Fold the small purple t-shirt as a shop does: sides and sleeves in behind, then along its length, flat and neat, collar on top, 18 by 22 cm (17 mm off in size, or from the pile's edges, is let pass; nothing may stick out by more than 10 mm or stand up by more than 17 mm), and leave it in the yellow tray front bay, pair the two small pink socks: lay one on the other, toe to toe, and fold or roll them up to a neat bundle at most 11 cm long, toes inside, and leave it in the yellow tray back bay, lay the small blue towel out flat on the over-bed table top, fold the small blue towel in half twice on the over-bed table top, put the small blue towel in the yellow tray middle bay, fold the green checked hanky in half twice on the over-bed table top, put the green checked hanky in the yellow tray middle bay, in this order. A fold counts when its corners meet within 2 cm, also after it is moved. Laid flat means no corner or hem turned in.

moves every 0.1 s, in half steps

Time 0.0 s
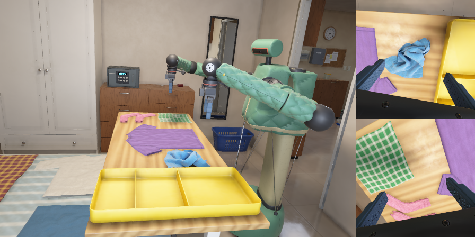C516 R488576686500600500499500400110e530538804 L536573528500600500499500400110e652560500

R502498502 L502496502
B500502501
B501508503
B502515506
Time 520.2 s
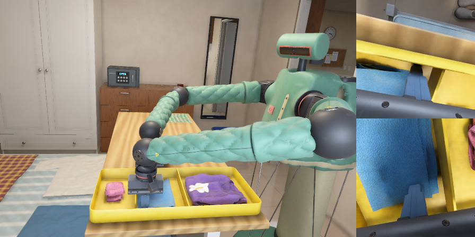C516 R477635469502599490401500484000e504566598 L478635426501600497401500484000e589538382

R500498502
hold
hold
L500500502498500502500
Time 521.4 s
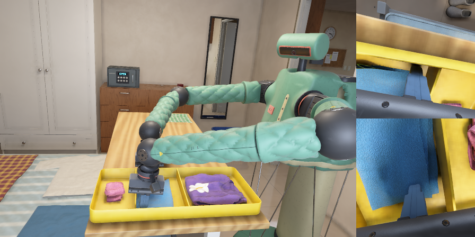C516 R476635469502599490401500484000e504566598 L477635425491600495402491484000e592538380

L494498501497500510500
L496498500499500510500
L496500500499500508500
hold
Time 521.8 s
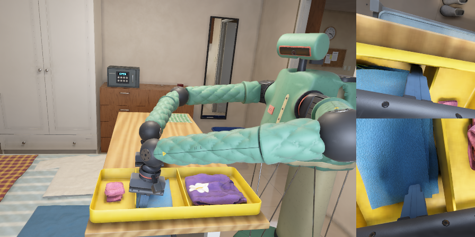C516 R476635469501599490401500484000e504566598 L475635425485599495403484484000e594538379

L498500502499500504500
hold
hold
L502500502500500498500
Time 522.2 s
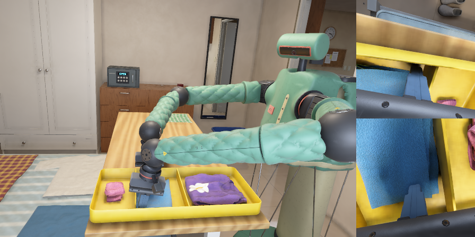C516 R476635469501599490401500484000e504566598 L475635425483598494403482485000e594538379

R502498504 L504500501
R504498503 L508500503500500496500
R504498503 L513500504499500494500
R504498503 L515500506501500494500
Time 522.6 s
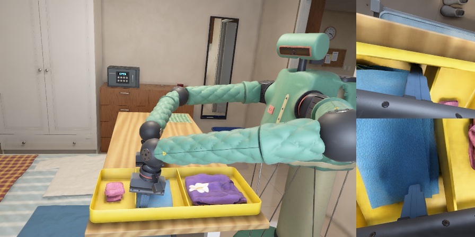C516 R477635469501599489401500484000e504566598 L476635426486599494402485484000e594538379

R507498505 L517500506501500492500
R507498505 L519500506501500490500e481500510
R505498505 L517500508501500490500
R505498505 L519500508501500490500
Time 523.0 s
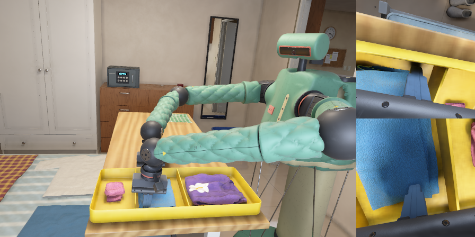C516 R478635470501599489401500484000e504566599 L479635427492600496402492484000e593537380

R507498505 L519500506501500490500
L517500506501500490500
R504498503 L513500504501500492500
L509500505
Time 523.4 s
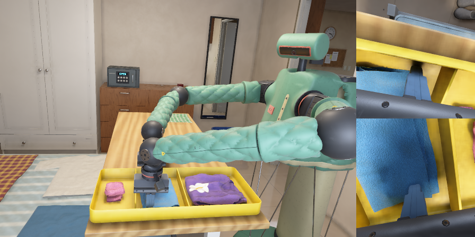C516 R478635470501599489401500484000e504566600 L482635427499600497401498484000e593537380

L506498503500500498500
L504496503
R502496504 L502492502
R502490504 L502484502
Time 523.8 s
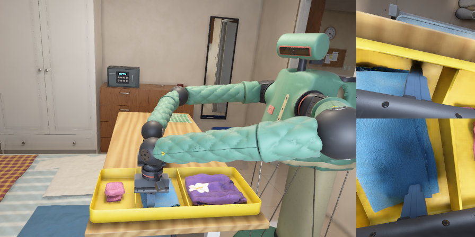C516 R478635471501599490401500484000e504566600 L483635427500600497401499484000e593537380

R502484504 L502474504
R503472506 L503468508502500500500
R503460510 L503466512504500500500
R502450516 L506466519504500500500e493494505
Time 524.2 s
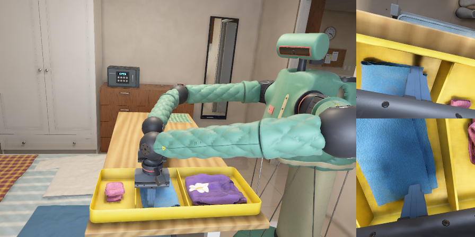C516 R479630471501599490401500484000e504563601 L483630428500600498401500484000e594536380

R503446522 L507468525504500501500e489492507
R503448522 L506474530
R502456520 L507482525
R504468516 L506486519
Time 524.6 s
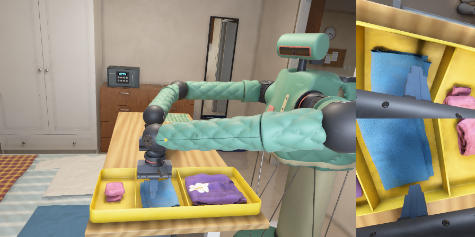C516 R479619476501599489401500484000e503558606 L484625434500600500401500484000e594533380

R505480507 L504490514
R502488504 L503494508
hold
hold
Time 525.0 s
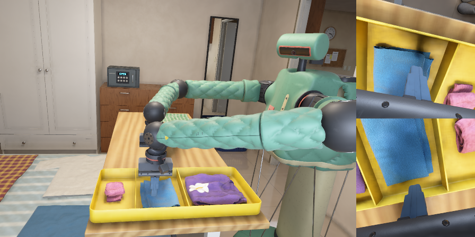C516 R479617476502599490401500484000e503556607 L485624435500600500401500484000e594533380

hold
L500496502500504500529
L500496500500506500500
L498498496500510500500
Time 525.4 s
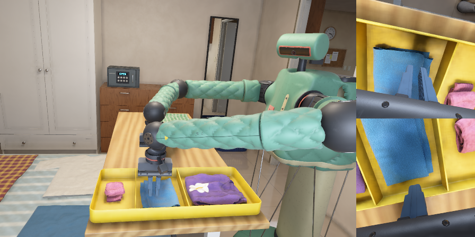C516 R479617477502599489401500484000e503556607 L484624435500600500401500487023e594533380

L495502493500516498500
L493506489498522498500
L491510489498526500500
L488514487498528500500e477512511
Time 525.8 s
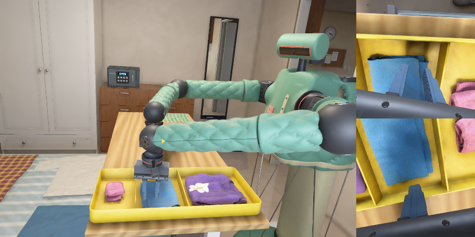C516 R479617477502599490401500484000e503556607 L482626432501600499400501504029e593535380

L488518485498526500500e477512511
L491518489496524502500e477512511
L495520491496518502500
L497514494498512500500
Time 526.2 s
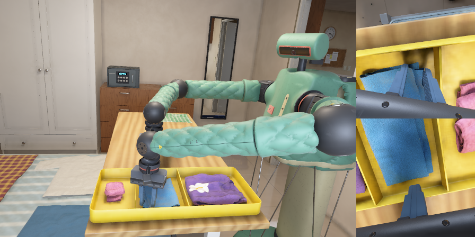C516 R479617477502599490401500484000e503556607 L480631429500600498402500520029e591536381

L498508496498508500500
hold
L502498502
hold
hold
